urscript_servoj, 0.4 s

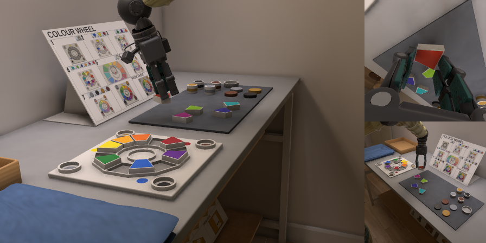R joints 123 30 42 93 -63 -80 -6, 764 -246 101, -19 -25 -95, 77 -64 1, 43. Torso joints 552. Camera 143 639 343, 52 -80 -30, -85 -53 -3
servoj([2.1495, 0.5278, 0.7292, 1.6317, -1.0914, -1.3969, -0.1026])
rq_move(158)
set_torso([0.552])

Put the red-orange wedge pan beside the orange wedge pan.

servoj([2.1693, 0.4517, 0.7488, 1.7187, -0.9042, -1.3316, 0.4092])
rq_move(180)
